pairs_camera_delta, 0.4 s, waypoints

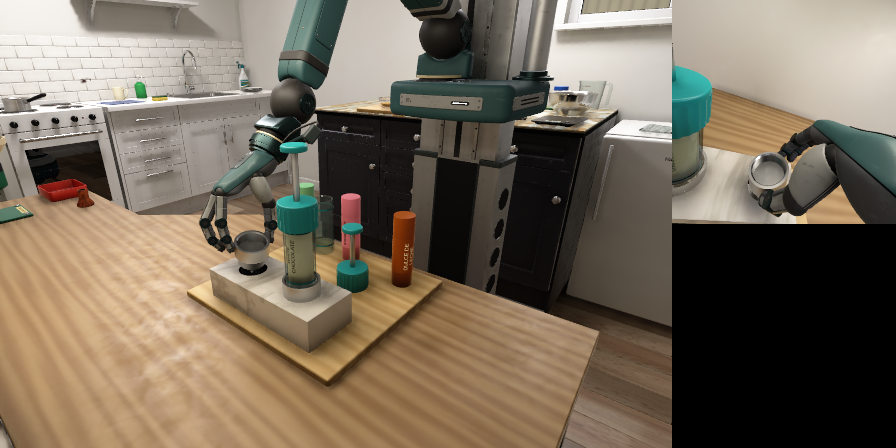R -139 23 620, 13 98 13, -90 17 -41, 52, tips 17 14 124, 22 74 127, 4 86 125. Base. Camera 365, -2 -92 -38

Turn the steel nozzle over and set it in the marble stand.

position x=+5 y=+2 z=-4 rotation rx=-2.1 ry=+2.8 rz=-0.1 grip=-15 thumb thumb_x=+1 thumb_y=+13 thumb_z=-1 index index_x=-1 index_y=-13 index_z=-2 middle middle_x=+0 middle_y=+0 middle_z=+0 | base forward=+0 left=+0 turn_left=+0.0
